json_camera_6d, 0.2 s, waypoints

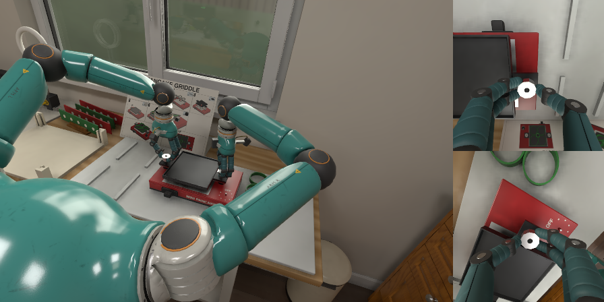R -14 69 831, -10 83 55, 28 56 -78, 18, tips 0 -17 145, 12 18 146, -12 18 146. L -221 17 865, -11 82 56, -94 -27 21, 20, tips 0 18 145, 12 -18 146, -12 -20 146. Base. Camera 636, 11 -82 -56
{"right": {"position": [-0.014, 0.069, 0.831], "rotation": [0.955, -0.075, 0.287, 0.279, 0.556, -0.783], "gripper": 0.018, "thumb": [0.000, -0.017, 0.145], "index": [0.012, 0.018, 0.146], "middle": [-0.012, 0.018, 0.146]}, "left": {"position": [-0.221, 0.017, 0.865], "rotation": [-0.325, 0.503, -0.801, -0.939, -0.271, 0.211], "gripper": 0.020, "thumb": [0.000, 0.018, 0.145], "index": [0.012, -0.018, 0.146], "middle": [-0.012, -0.020, 0.146]}, "base": [0.000, 0.000, 0.000]}

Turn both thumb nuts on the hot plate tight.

{"right": {"position": [-0.010, 0.069, 0.829], "rotation": [0.781, 0.419, -0.463, -0.615, 0.389, -0.686], "gripper": 0.004, "thumb": [0.000, 0.002, 0.136], "index": [0.012, 0.002, 0.140], "middle": [-0.012, 0.002, 0.140]}, "left": {"position": [-0.220, 0.016, 0.866], "rotation": [-0.954, 0.070, -0.292, -0.278, -0.570, 0.773], "gripper": 0.006, "thumb": [0.000, -0.001, 0.137], "index": [0.012, -0.004, 0.141], "middle": [-0.012, -0.005, 0.141]}, "base": [0.000, -0.001, 0.000]}
